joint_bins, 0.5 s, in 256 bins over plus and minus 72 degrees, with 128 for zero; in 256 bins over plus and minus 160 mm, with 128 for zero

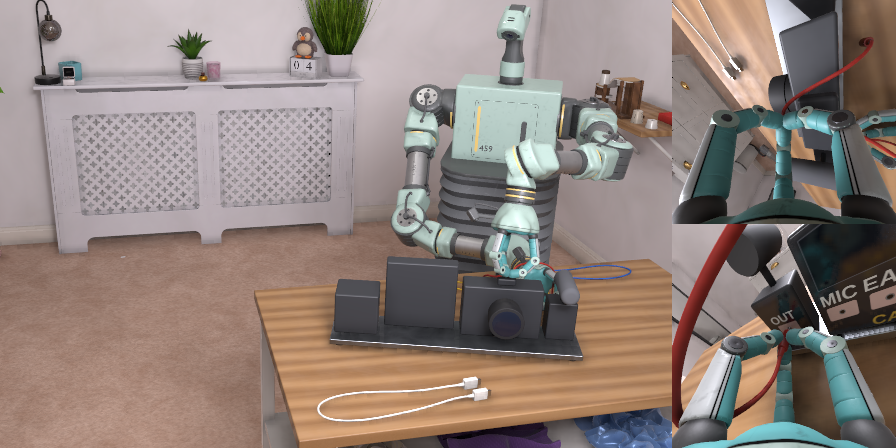R joints 46 2 -80 84 -20 -58 -110, 599 177 54, 88 47 -10, 14 -46 -88, 7, tips 0 -10 146, 10 6 145, -10 7 145. L joints 90 10 -80 55 -139 99 -141, 709 74 161, 34 -3 -94, -85 -43 -30, 0, tips 0 6 133, 7 -5 133, -7 -5 134. Torso joints 248. Base. Camera 2249 135 854, -90 -25 -36, -27 96 2

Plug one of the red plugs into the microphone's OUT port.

130 127 128 124 127 131 129 8 128 130 127 126 126 126 131 126 125 123 128 128 128 127 123 130 9 128 131 130 131 126 133 125 127 132 128 128 128 128
